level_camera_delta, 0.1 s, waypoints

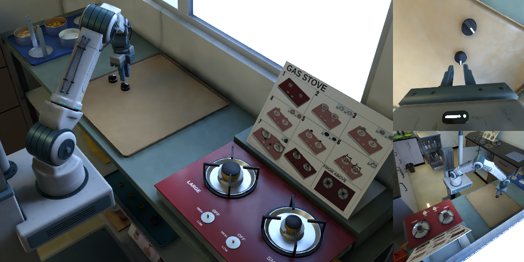R -296 1039 1526, 0 100 -1, 41 1 91, 23. Base. Camera 1114, 0 66 75, 100 0 0

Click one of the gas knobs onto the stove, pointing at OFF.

R494514510501504500500 B500500500
